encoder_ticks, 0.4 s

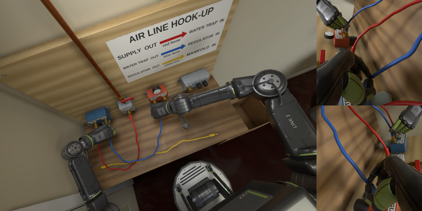R joints 100 18 -114 89 70 -31 -6, 575 27 127, 52 -12 -85, 13 99 -6, 0, tips 18 37 106, 19 54 108, 7 43 64, -10 41 58, -21 41 52. L joints 55 40 -27 63 86 -83 -108, 619 315 127, 55 -6 -83, 18 98 5, 0, tips 18 -37 106, 19 -53 108, 7 -44 64, -10 -41 58, -22 -41 52. Torso joints 454. Base. Camera 287 105 854, 40 -12 -91, -49 -86 -11
3185,2257,753,3065,2839,1695,1978,0,18,37,106,19,54,108,7,43,64,-10,41,58,-21,41,52,2670,2499,1742,2762,3030,1108,816,0,18,-37,106,19,-53,108,7,-44,64,-10,-41,58,-22,-41,52,454,0,0,2048

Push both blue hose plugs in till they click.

3184,2242,737,3003,2920,1724,1895,0,20,56,94,23,35,95,7,44,64,-10,42,57,-21,41,51,2718,2458,1724,2674,3013,1108,782,0,20,-56,94,23,-35,95,7,-44,63,-11,-42,56,-21,-41,51,453,0,0,2049
